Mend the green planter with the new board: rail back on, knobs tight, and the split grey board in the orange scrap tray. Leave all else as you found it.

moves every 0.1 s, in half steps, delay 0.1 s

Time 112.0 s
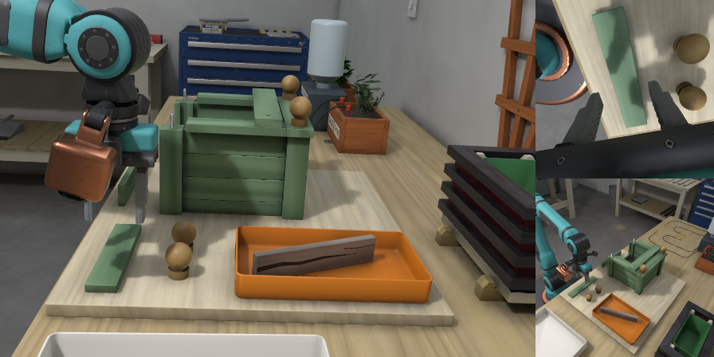C519 R457583431500600500600500505056

R496568498
R497548500
R497528500
hold
hold
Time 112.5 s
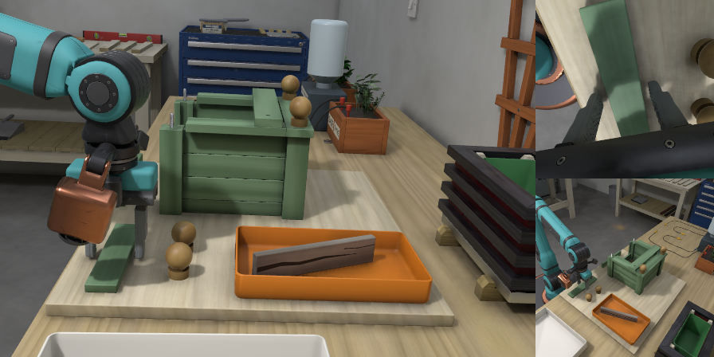C519 R457594431500600500600500505056

hold
R500500500
hold
R500500500500500500460
R497498500500500500460
R497498500500500500460
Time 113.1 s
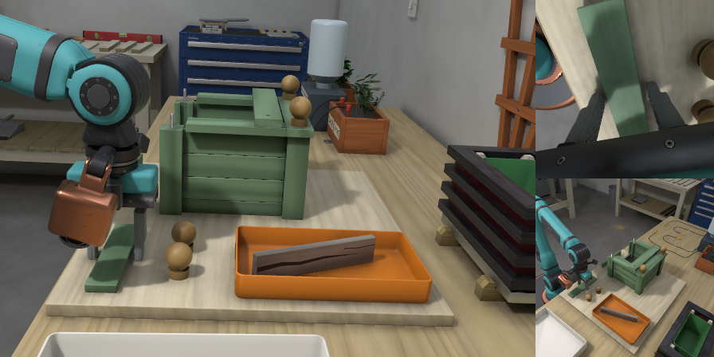C519 R457595431500600500600500505039

R497498500500500500490
R497498500500500500490
R498498501500500500490
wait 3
R499498498
hold
hold
R497480500
R498458501
R498422501
